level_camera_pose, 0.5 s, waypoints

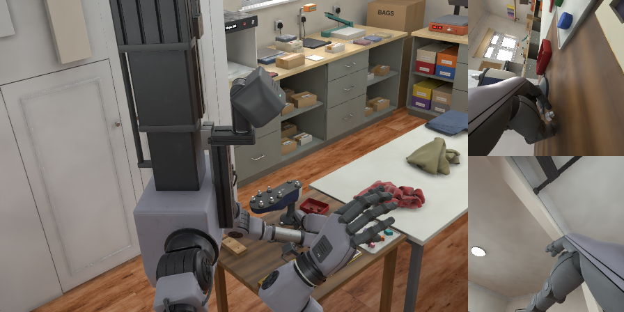R 226 512 716, 95 -9 29, -3 -97 -23, 96, tips 15 -12 123, 26 105 124, 5 106 125, -16 106 122, -40 102 103. L 168 1216 1634, -58 77 28, -28 13 -95, 15, tips 15 -25 124, 22 -68 126, 5 -43 74, -11 -40 66, -27 -38 60. Base. Camera 1232, -3 46 89, 100 7 0
R557628429595491529497403477096t500500500i500500500m500500500r500500500l500500500 L542804658442577528472513405015t500500500i500500500m500500500r500500500l500500500 B500500500

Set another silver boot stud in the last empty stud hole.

L542804658442577528472513405006t500494500i499508500l500500499
